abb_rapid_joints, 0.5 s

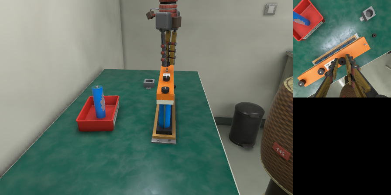R joints 38 13 27 91 0 50 -168, 481 -348 221, -1 0 -100, -76 -65 1, 23. Torso joints 293. Base. Camera 725 379 444, -19 -87 -45, -98 22 -1
MoveAbsJ [37.6,12.9,26.5,91.0,-0.3,49.8,-168.0], vmax, fine, tool0;
g_MoveTo 22.9;
Set_torso [293.1];
Set_base [0.0,0.0,0.0];

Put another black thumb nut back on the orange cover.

MoveAbsJ [37.7,13.2,26.8,91.1,-0.3,49.1,-168.0], vmax, fine, tool0;
g_MoveTo 14.2;
Set_base [0.0,0.1,0.0];
